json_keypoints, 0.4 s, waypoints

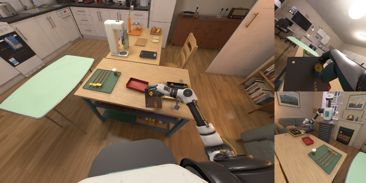R 478 -172 895, 37 57 -74, 40 62 68, 24, tips 16 26 124, 24 65 125, 7 64 125, -10 42 56, -22 42 51. Base. Head -8 49. Camera 91 -15 1425, 61 -8 -78, -13 -99 0
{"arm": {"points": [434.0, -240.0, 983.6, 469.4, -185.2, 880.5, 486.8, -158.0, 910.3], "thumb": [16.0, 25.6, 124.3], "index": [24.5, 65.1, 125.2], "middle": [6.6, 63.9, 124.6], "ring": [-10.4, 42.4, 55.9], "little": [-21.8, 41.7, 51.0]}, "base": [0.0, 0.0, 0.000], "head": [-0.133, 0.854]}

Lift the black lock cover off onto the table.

{"arm": {"points": [485.8, -161.3, 942.8, 496.4, -144.0, 823.7, 511.3, -120.7, 831.9], "thumb": [19.2, 57.5, 112.0], "index": [21.7, 49.0, 119.7], "middle": [6.0, 51.0, 119.2], "ring": [-10.6, 42.7, 55.6], "little": [-21.1, 40.8, 51.9]}}
